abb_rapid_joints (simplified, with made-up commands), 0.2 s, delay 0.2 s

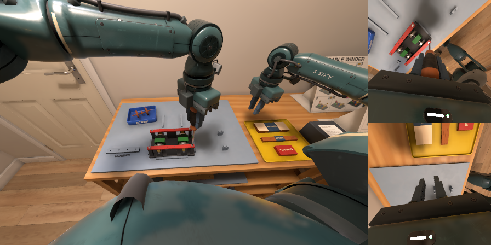R joints 76 82 -71 107 -90 96 -61, 391 -430 157, -1 0 -100, -100 8 1, 23. L joints 114 -9 -98 84 116 -82 18, 346 -137 226, -1 0 -100, -95 -32 1, 29. Torso joints 391. Base. Head -18 47. Camera 105 -25 499, 65 -21 -73, -31 -95 0
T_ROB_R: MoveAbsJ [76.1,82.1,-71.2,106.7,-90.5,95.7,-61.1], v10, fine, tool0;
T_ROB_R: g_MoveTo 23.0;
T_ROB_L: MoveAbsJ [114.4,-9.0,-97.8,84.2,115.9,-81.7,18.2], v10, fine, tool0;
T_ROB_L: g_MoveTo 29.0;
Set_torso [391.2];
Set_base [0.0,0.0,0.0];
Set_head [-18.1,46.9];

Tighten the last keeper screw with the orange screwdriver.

T_ROB_R: MoveAbsJ [76.2,82.1,-71.2,106.7,-90.4,95.8,-61.1], v10, fine, tool0;
T_ROB_L: MoveAbsJ [120.4,-10.3,-103.4,83.9,123.2,-76.7,67.8], v150, fine, tool0;
T_ROB_L: g_MoveTo 0.0;
Set_torso [390.2];
Set_base [-0.2,0.0,0.0];
Set_head [-18.0,46.9];
